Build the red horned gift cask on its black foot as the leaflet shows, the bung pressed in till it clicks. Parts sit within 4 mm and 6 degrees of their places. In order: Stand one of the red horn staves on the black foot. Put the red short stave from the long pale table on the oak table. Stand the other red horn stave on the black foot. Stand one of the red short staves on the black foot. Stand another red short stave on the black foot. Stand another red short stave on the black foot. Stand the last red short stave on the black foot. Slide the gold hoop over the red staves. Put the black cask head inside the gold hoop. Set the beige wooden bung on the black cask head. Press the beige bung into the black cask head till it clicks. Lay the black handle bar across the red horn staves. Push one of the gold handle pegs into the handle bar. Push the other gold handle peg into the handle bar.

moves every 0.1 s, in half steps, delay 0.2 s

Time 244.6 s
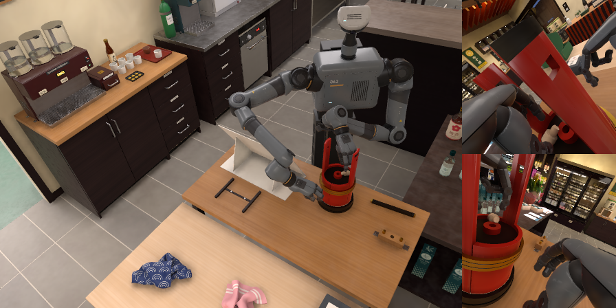C543 R550799497528594518583485447049t517514623i526579624m506579624r487540567e481729575 L589785521509597477479525595021t517479623i526429625m506456575r487460566e656789573

hold
L500500500500500500500
L502500499
hold
hold
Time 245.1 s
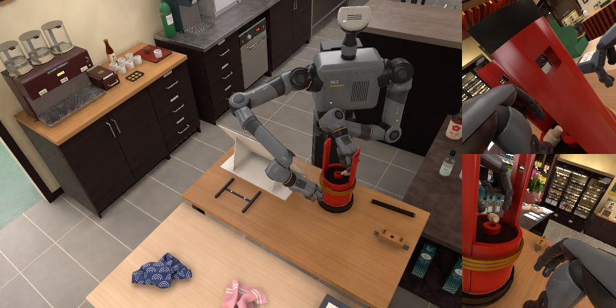C543 R550799497528594518583485447049t517514623i526579624m506579624r487541567e481729575 L591786520511596474470528591021t517479623i526429625m506456575r487460566e653790577

hold
L500508500503496497500
L501518497505492496500e484502516
L501522497505490496500e482504522
L501522497505490496500e483502520
L501520497505492496500e484502516
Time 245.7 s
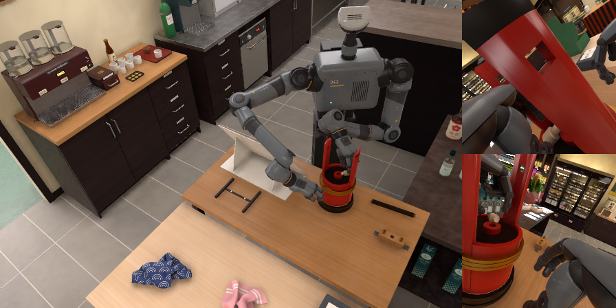C543 R550799497528594518583485447049t517514623i526579624m506579624r487541567e481729575 L591788520514596476468527591021t517479623i526429625m506456575r487460566e652790578

L503520497505492496500m500501501e486502515
L502512499
L502504499502498499500
L502504499
hold
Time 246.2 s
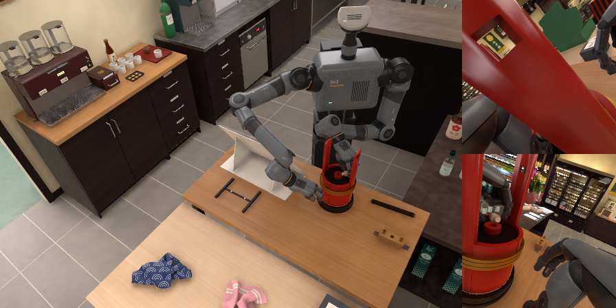C543 R550799497528594518583485447049t517514623i526579624m506579624r487541567e481729575 L591792520518597481462524589020t517479623i526429625m506457575r487460566e648791582

Lt500498501i500504500m500499500
Lt500496501i499506500
Lt500496500i499506500
Lt500494500i499506500
Lt500494500i499506500
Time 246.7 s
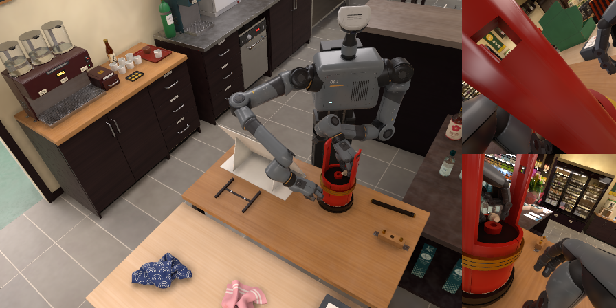C543 R550799497528594518583485447049t517514623i526579624m506579624r487541567e481729575 L591792520518597482461524589017t517477624i525432625m506456575r487460566e647791582

Lt500495500i499507500
Lt501498499i500504498m500500499
Lt501494498i499508497m500500498r500500499
Lt502490497i499511496m500500497r500500497
Lt502489497m500500497
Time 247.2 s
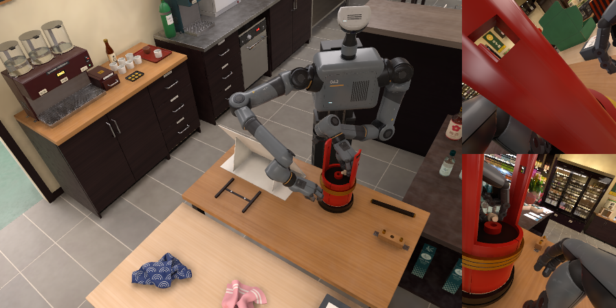C543 R550799497528594518583485447049t517514623i526579624m506579624r487541567e481729575 L591792520518597482461524589010t516473624i525438625m506456575r487460566e647791582

Lt502488498m500500497r500500497
Lt502489498m500500497r500500497
Lm500500497
Li499511496m500500497r500500497
hold
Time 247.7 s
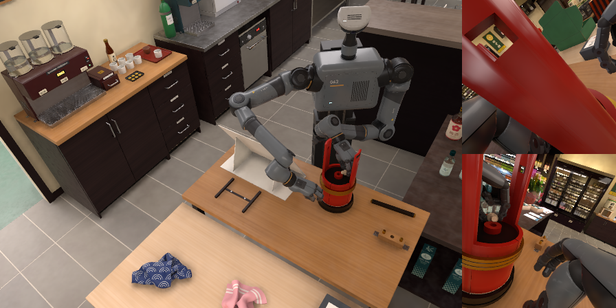C543 R550799497528594518583485447049t517514623i526579624m506579624r487541567e481729575 L592793520518597482461524589009t516472624i525438625m506456570r487460562e648791582

Lm500500497r500499497
L502496499500502500500
L500488500498502501500
L498480501495506504500t503489497i499510497m500500497r500499499
L499476503493510504500
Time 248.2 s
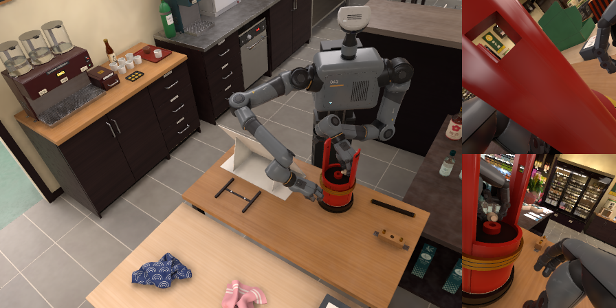C543 R550799497528594518583485447049t517514623i526579624m506579624r487541567e481729575 L592792520518597482462524589009t515473624i525439625m506456566r487459558e648791582

L499476504493512504500
L497476505494512506500
L499486503495508504500
L500496500
hold
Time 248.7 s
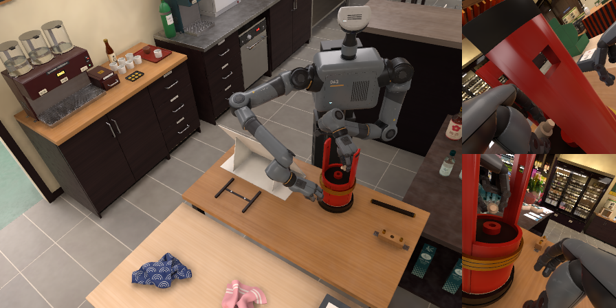C543 R550799497528594518583485447049t517514623i526579624m506579624r487541567e481729575 L591786520512596475469528591009t516472623i525438625m506456563r487458557e650791582

hold
L492496507504514501500
L481492512509528501500
L479490513509532501500
L480490510509532501500
